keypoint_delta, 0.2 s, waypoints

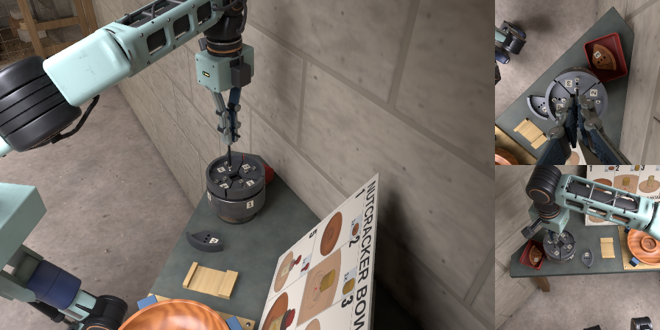R -45 477 700, 0 100 0, 69 0 72, 4. Base. Camera 674, -1 62 78, 100 1 0

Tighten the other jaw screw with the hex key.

R501500501510499500488499502 B500500500
